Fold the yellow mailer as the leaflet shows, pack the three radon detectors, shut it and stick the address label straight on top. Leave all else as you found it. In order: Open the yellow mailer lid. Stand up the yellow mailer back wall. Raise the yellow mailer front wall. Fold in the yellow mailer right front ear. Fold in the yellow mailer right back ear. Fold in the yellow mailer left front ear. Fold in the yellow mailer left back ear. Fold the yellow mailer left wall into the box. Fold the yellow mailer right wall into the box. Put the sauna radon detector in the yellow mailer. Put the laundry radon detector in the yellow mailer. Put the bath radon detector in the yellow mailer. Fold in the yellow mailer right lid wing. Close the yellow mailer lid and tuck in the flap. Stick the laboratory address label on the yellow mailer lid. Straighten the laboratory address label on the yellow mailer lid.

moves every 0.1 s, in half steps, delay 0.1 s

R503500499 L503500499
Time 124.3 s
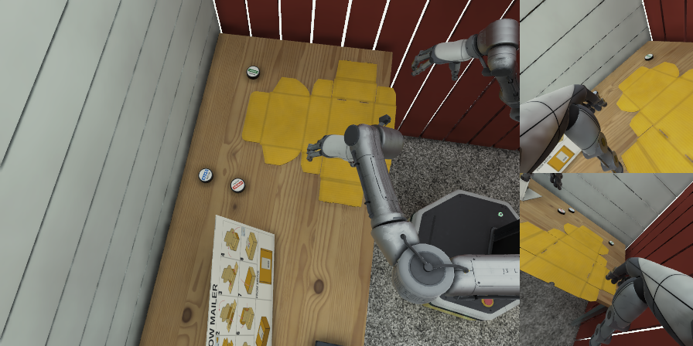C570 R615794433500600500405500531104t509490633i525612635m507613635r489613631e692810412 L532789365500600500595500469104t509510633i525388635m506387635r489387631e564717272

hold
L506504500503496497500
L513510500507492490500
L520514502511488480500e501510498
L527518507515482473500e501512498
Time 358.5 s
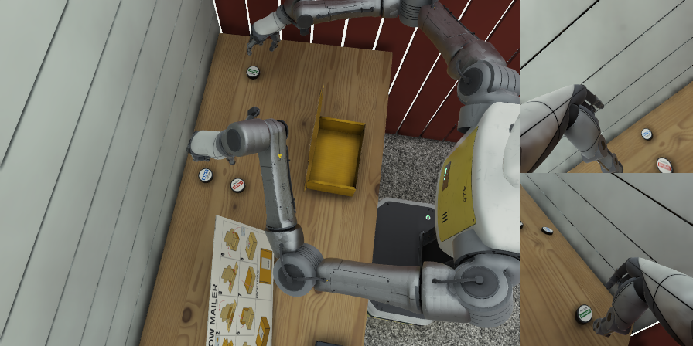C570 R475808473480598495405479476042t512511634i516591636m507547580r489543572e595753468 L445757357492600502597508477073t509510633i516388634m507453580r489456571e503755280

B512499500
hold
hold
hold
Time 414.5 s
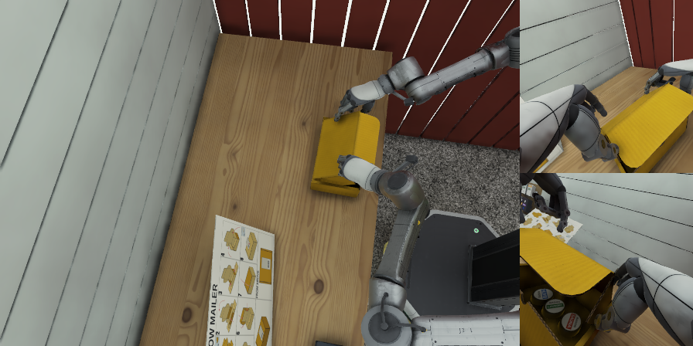C570 R548815408460586469412454488034t513517634i516589636m507547576r489544567e676776442 L548794362500597526589512456038t513486634i516412635m507453580r489456571e551744255

L526502603487492496500t500499500e520486634
L524502594487492496500e527488620
L520502576490494497500e526490595
L514502555494496498500
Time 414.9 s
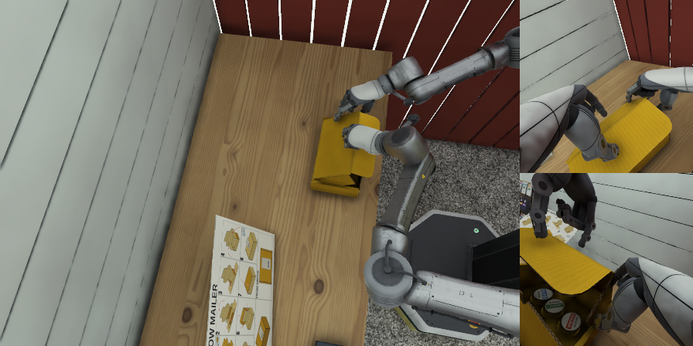C570 R548815408460586469412454488034t513518634i516589636m507547576r489544567e676776442 L553795383503599516592504460036t513486634i516413635m507453580r489456571e555741279

L506500527
hold
L501500498
hold
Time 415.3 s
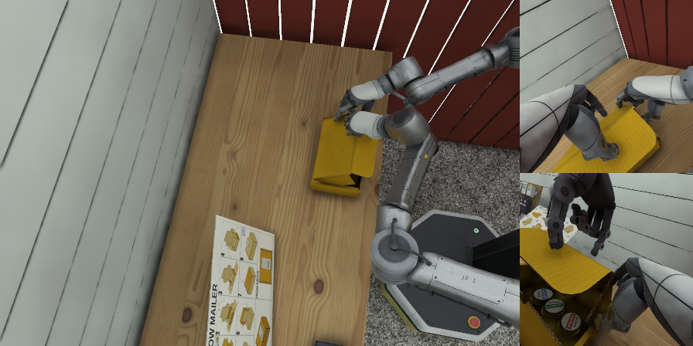C570 R548815408460586469412454488034t513518634i516589636m507547576r489544567e676776442 L554795388503599514592503461036t513485634i516413635m507453580r489456571e557741284

L503502499
L508514496
L514528494499500502500
L519536493
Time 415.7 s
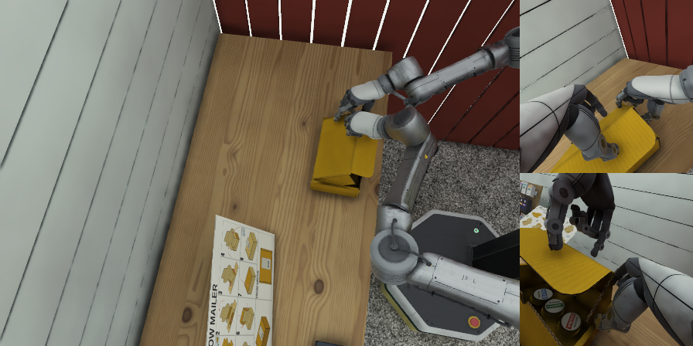C570 R548815408460586469412454488034t513518634i516589636m507547576r489544567e676776442 L555798388503599514592503461036t513485634i516413635m507453580r489456571e558743284

R502500501 L518532495
R500492515501500498500t500499500i500497500r500500501 L513522498t499501500i500502500
R495482528502498494500t499497500i500501500m500500502r500500503 L507510498t500499500i501503500m500500499r500500499
R488484525504496489500t499493500i500505500m500500504r500500504 Lm500500498r500500498
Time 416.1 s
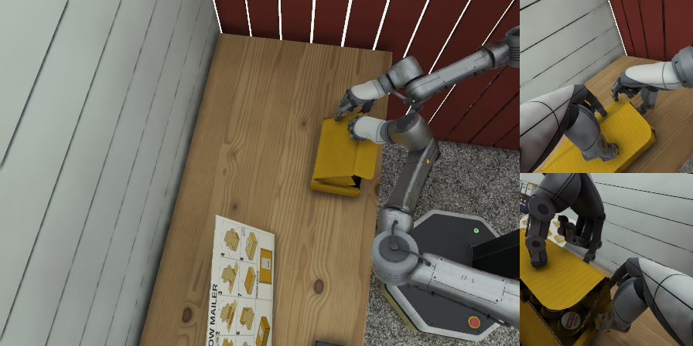C570 R548815410461587469411455487032t513518634i516585636m507547576r489544568e675771445 L558803388502599514592504461036t513486634i516413635m507453580r489456571e559747284

R482492511505494483500t500497500i500502500 Lt500499500m500500497r500500497
R477498499506492481500t499496500i500503500
R477500495507492479500t500498500 Lm500500498
R477500495507492477500t499495500i500505500 Li500502500
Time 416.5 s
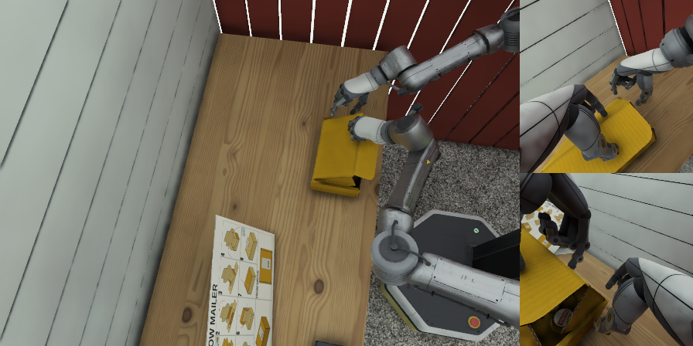C570 R544814412473592471408467482040t512512634i516590636m507547580r489544572e664761451 L558803388502599514592504461036t513485634i517414635m507453577r489456568e559747284

R475502492510490476500t500498500i500502500
R475502492510490476500t499496500i500504500 Lr500499499
R475504492507492477500
R475510492507492477500t499494500i500506500
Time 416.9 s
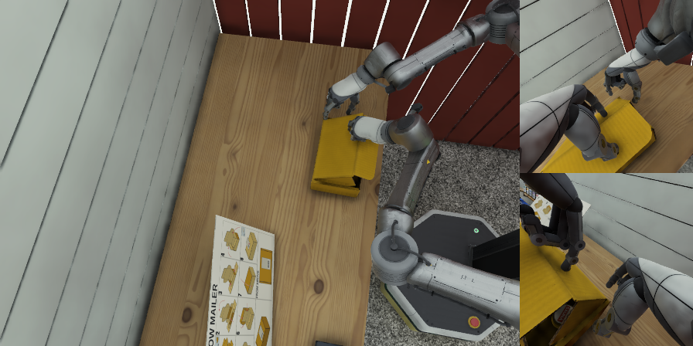C570 R540815411491596475405484474046t512508634i516594636m507547580r489544572e651755452 L558803388502599514592504461036t513485634i516414635m507453576r489456568e559747284

R478520491509492480500t500497500i500502500
R486538491507492483500t499495500i500504500
R496554492504496489500t499495500i500505500
R506548494502498494500
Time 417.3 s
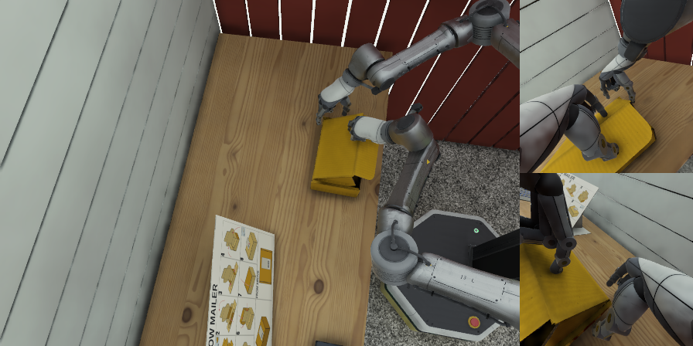C570 R536821410505598480405498468054t511503634i516599636m507547580r489544572e641757448 L558803388502599514592503461035t513485634i516414635m507453576r489455567e559747284

R514532494
R512514495
R507504498
hold
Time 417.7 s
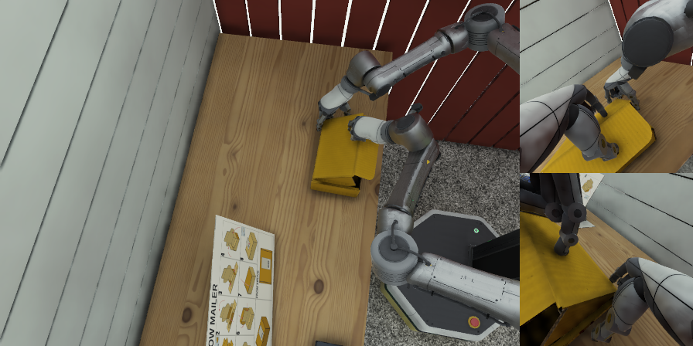C570 R538827410507598480405500468059t510500634i516602636m507547580r489544572e642759448 L558803388502599514592503461035t513485634i516414635m507453576r489455567e559747284

hold
hold
Li500501500r500501501
R501498498 Lt500501500m500500501
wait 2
R501498498
hold
Lt500499500
L501506498504498508500
L501514496510498520500t500501500i500500501m500500502r500500501e504514499
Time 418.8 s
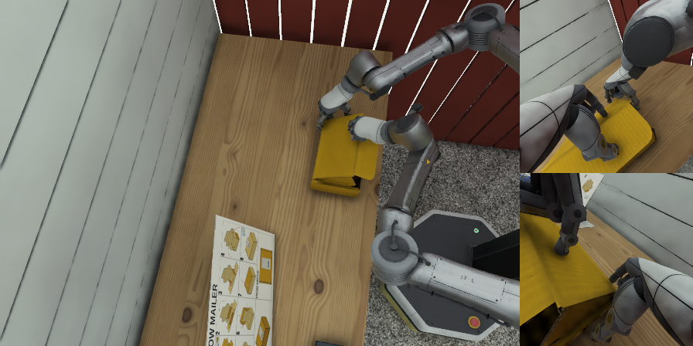C570 R538827410507598480405500468059t510500634i516602636m507547580r489544572e641758448 L558803388502599514592504461036t513486634i516414635m507453577r489456568e559747284

L501520496516500530500i500498500m500500503r500500503e507522498
L499522497516500535500i500497500m500500503e509528497
L494524498516502535500i500498500e510532495
L490522499517504533500e508528494
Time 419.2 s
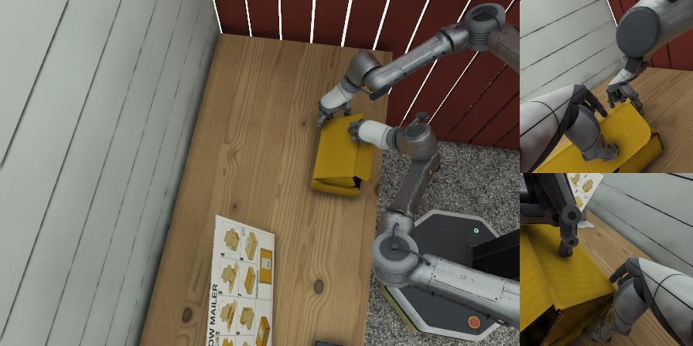C570 R538827410507598480405500468059t510500634i516602636m507547580r489544572e641759448 L557806388481595524589527463038t512487634i516412635m507453580r489456571e560752283

L487520500512508527500
L482518505506510521500
L482520503502508513500
L491522501
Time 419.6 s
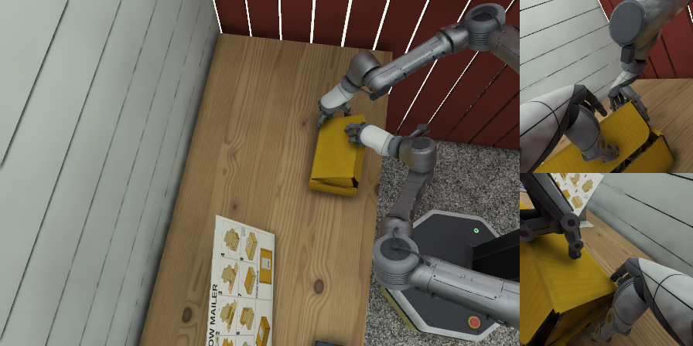C570 R538827410507598480405500468060t510500634i515605635m507547580r489544572e641759448 L553810389467589531581544461041t512489634i516412636m507453579r489456571e561755283

L503524497500502500500t500499500i500498500
Ri502497501 L508522494499500496500m499500501
L509520492497500491500t500502500i500496500
Ri502496501 L511518491494500486500e499498497
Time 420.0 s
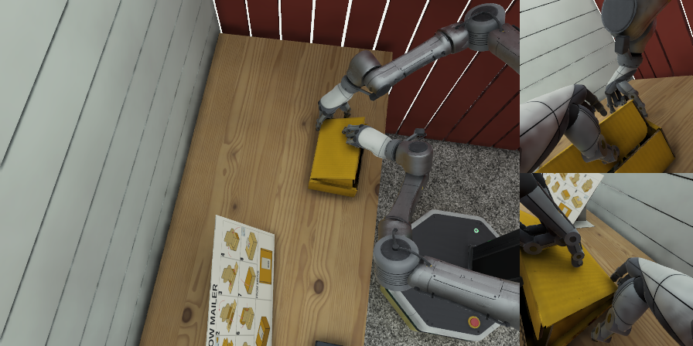C570 R538827410507598480405500468060t510499634i516605635m507547580r489544572e641759448 L554814389468590531581543460042t512489634i516410636m506453580r489456571e562757282

Ri501496500 L511518491492500485500t499504500i500496500e496494499
Ri501496500 L513518494492500485500t499504500i500497500e498496499
L513520494492500485500t499504500i500496500
L513520494493500483500i500497500m501500500
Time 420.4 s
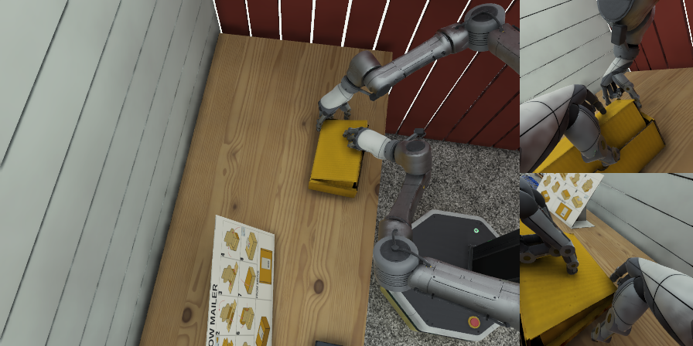C570 R538827410507598480405500468059t510499634i517602635m507547580r489544572e641759448 L556818388478594526585531458049t511494634i516404635m506453581r489456571e562756282

Ri500498500 L510522495492500485500t499503500i500497500
L508520496494500487500
L508518496495500490500i500498500
L507518498496500492500t500501500
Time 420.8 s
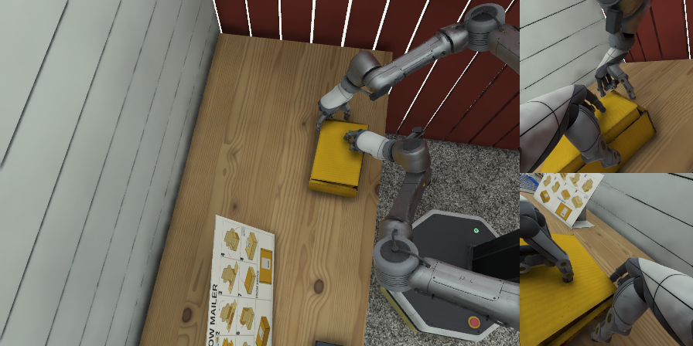C570 R538827410507598480405500468059t510499634i517602635m507547580r489544572e641759448 L558822387487597522587521456054t511497634i516400635m507453581r489456571e562757282

Ri500498501 L505516497498500493500
hold
Li501503501
L503502499498500499500
